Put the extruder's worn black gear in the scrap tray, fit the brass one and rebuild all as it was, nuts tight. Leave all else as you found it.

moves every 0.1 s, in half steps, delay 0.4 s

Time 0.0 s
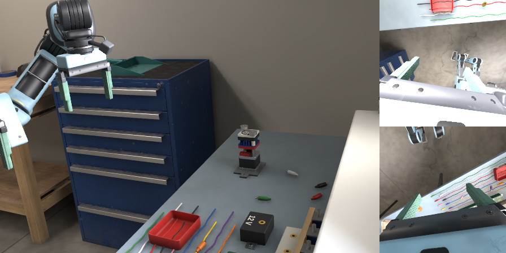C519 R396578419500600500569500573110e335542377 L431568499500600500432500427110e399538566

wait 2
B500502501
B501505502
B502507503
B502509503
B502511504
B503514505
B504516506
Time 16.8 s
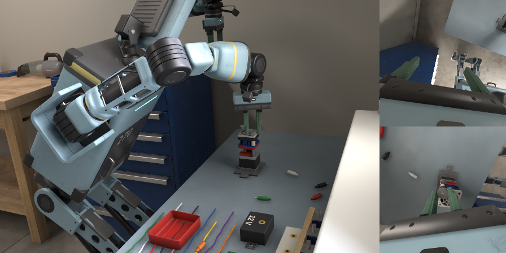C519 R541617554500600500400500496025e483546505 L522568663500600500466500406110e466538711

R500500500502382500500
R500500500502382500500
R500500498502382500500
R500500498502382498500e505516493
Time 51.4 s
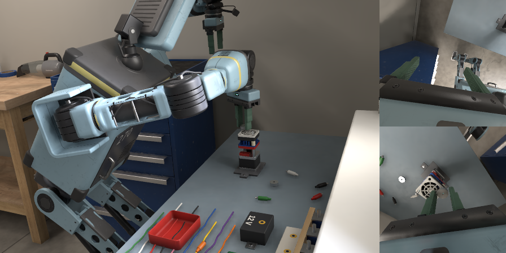C519 R536617568500600500450500587035e492569505 L522568663501600500466500406110e466538711

R500500500500618500500
R500500500500618500500
R498500502500618500500
R500500500500618500500
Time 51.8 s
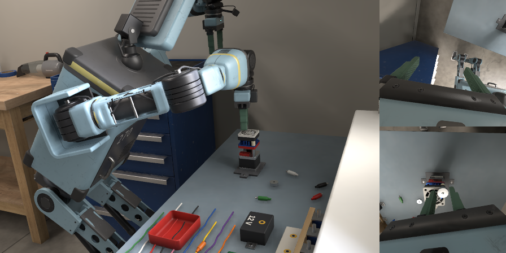C519 R536617568500600500531500595033e491566505 L522568663500600500466500406110e466538711

R500500500500618502500e493478505
R500500500500618500500
R500500500500618500500
R500500500500618500500
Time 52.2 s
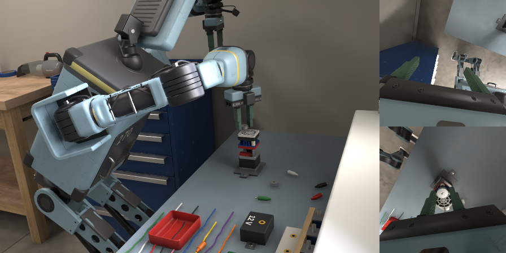C519 R536617568501600500594499535033e490561506 L522568663500600500466500406110e466538711

R500500500500618500500
R500500500500618500500e491474509
R500500500500618500500
R500500500500618500500
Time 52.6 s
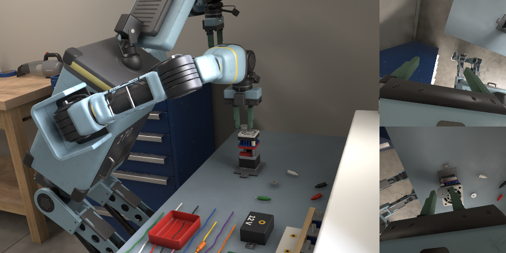C519 R536617568500600500586500449033e489557507 L522568663501600500466500406110e466538711

R500500500500618500500
R500500500500618500500e489470519
R500500500500616500500
R500500500500616502500
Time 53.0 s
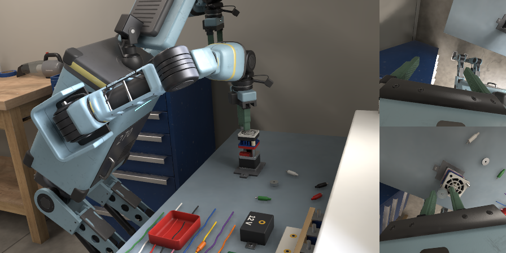C519 R536617568501600500514500401033e487552509 L522568663500600500466500406110e466538711

R500500500500618502500
R500500500500618500500
R498500500500608500487
R498500502500526500500e508514489
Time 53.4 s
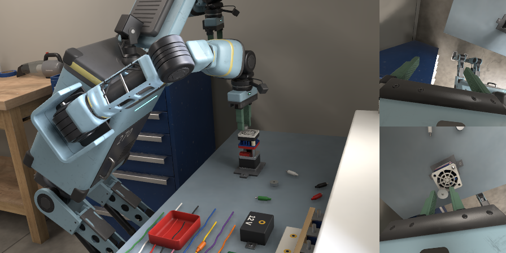C519 R536617568500600500431500427033e485546512 L522568663500600500466500406110e466538711

R500498500500436500500e521544467
R500500500500392500500
R500500500500382500500
R500500500500380500500
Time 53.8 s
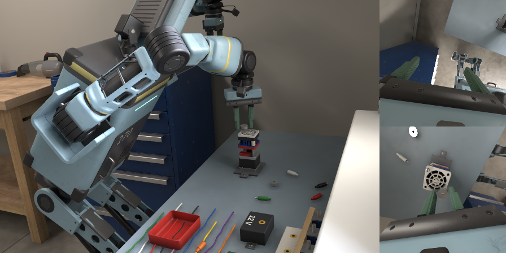C519 R536617568501600500400501496025e482541516 L522568663501600500466500406110e466538711

R500500500500382500500
R500498500500380500500
R500498500502380500500e508522489
R500498498502382500500
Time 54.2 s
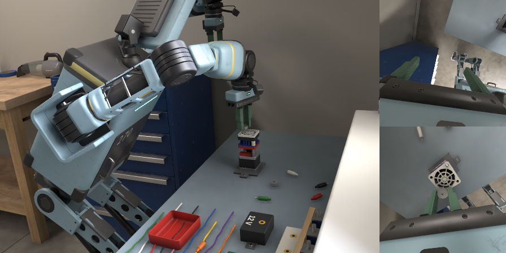C519 R536617568500600500432500426025e486549511 L522568663501600500466500406110e466538711

R500498498500384500500
R500498498500384500500
R500498498500382500500
R500498498500382500500e503514494
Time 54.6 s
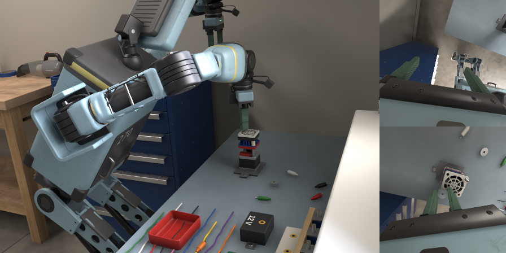C519 R536617568500600500516500401025e488555508 L522568663501600500466500406110e466538711

R500498498500384500500
R500498498500386500500
R500498498500390500500e500504498
R500498498500388500500
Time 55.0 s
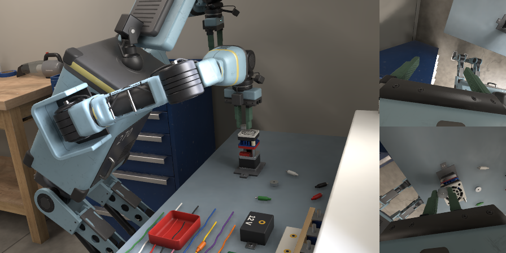C519 R536617568500600500587500450024e490560506 L522568663501600500466500406110e466538711

R500498498500386500500
R502498498500382500500e501510496
R502498498500382500500
R502498498500382498500
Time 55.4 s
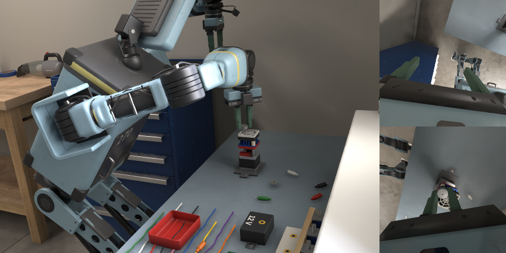C519 R536617568500600500594500533024e490563506 L522568663500600500466500406110e466538711

R502498498500382498500
R502498498500382500500
R502498498500384500500
R502498498500418498500e500498500
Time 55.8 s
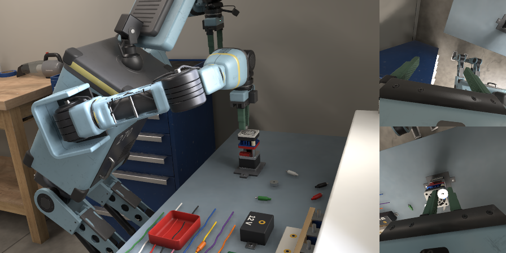C519 R536617568500600500534500594024e491565505 L522568663501600500466500406110e466538711

R502498498500466498500
R502498498500492500500
hold
hold
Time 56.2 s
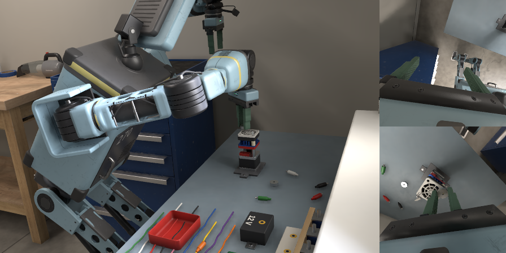C519 R536617568500600500451500587025e492569505 L522568663501600500466500406110e466538711

R500500500500500500500
hold
hold
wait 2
R500500500500500500500
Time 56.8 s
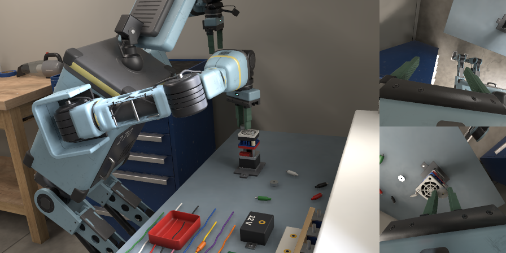C519 R536617568500600500444500583024e492568505 L522568663501600500466500406110e466538711

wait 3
R500500500500546500510e496480501
R500500500500588500508
R500498500500606500500
R500500500500614500500
R500500500498616500500
R498500500500618500500
R500500500500618500500e493478503
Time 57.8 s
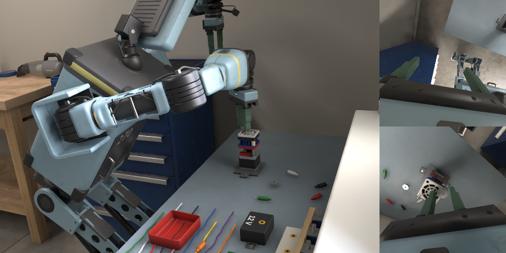C519 R536617568500600500473500596032e491565505 L522568663501600500466500406110e466538711

R500500500500618500500
R500498502500618500500
R500498500500618500500
R500500500500618500500e493476507
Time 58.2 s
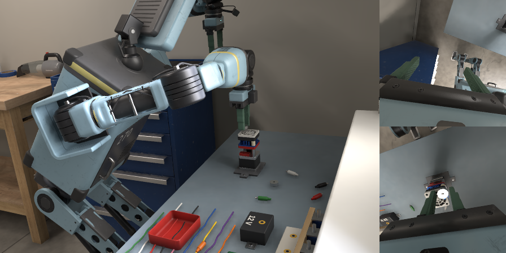C519 R536617568500600500557500582032e490563506 L522568663500600500466500406110e466538711

R500500500500618500500
R500500500500618500500
R500500500500618500500
R500500500500616500500e490474511
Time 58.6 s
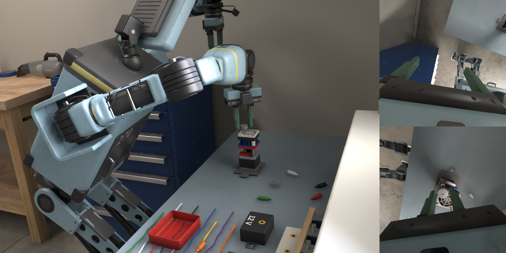C519 R536617568500600500600500507032e489558507 L522568663500600500466500406110e466538711

R500500500500618500500
R498500500500618500500
R498500500500618500500
R500500500500618500500e489470519
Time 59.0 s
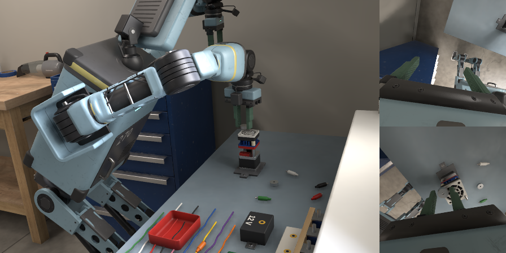C519 R536617568500600500568500426032e487553508 L522568663501600500466500406110e466538711

R502500500500616500500
R500500500500618500500
R500502500500618502500
R500500500500618502500e485472530
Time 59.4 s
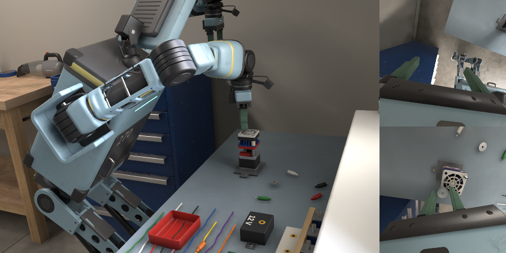C519 R535617568500600500484500401032e485548511 L522568663500600500466500406110e466538711

R500500500500614500487
R498498502500546500500e503506492
R498498502500450500500e528554452
R498500500500396500500
